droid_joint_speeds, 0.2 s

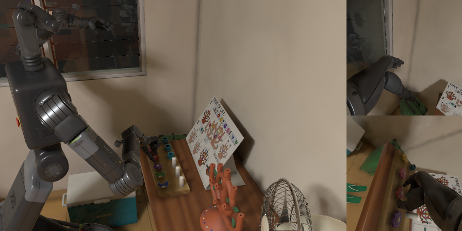R joints 31 26 -66 104 4 -63 13, 440 -52 49, 35 -30 -89, 64 77 0, 28, tips 15 17 125, 15 77 126, 6 43 74, -10 40 66, -22 39 59. L joints 29 87 19 136 69 -79 96, 384 334 576, 65 -39 -66, -70 -64 -31, 96, tips 15 12 123, 21 -106 124, 4 -106 125, -13 -107 122, -28 -104 102. Torso joints 366. Base. Camera -118 -1155 971, 45 75 -49, 86 -51 1

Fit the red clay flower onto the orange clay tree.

[-0.03, -0.01, -0.01, -0.07, -0.04, 0.07, 0.01, 0.77, 0.001, 0.016, 0.000, 0.000, -0.023, 0.000, 0.000, 0.000, 0.000, 0.000, 0.000, 0.000, 0.000, 0.000, 0.000, 0.00, 0.00, 0.00, 0.00, 0.00, 0.00, 0.00, 0.00, 0.000, 0.000, 0.000, 0.000, 0.000, 0.000, 0.000, 0.000, 0.000, 0.000, 0.000, 0.000, 0.000, 0.000, 0.000, 0.000, 0.000, 0.000, 0.00]
